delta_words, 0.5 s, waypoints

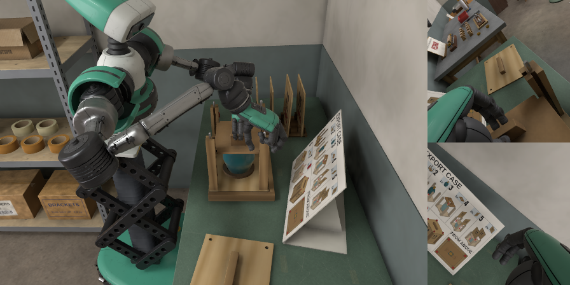R 95 521 729, 0 100 0, 100 0 -7, 41, tips 15 19 124, 24 74 125, 6 74 126, -10 41 66, -21 40 59. L 45 665 1007, -3 100 2, 6 -2 100, 13, tips 14 -32 124, 23 -60 125, 5 -60 125, -10 -43 56, -22 -42 50. Base. Camera 899, -3 57 82, 100 6 0

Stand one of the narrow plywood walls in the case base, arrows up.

R right 0 open 1t500500500i500500500m500500500r500500499l500500500 L right 23 up 44 away 87 ccw 19 tipright 1 open 14t501507500i501492500m500492500r500503509l500503508 B500500500
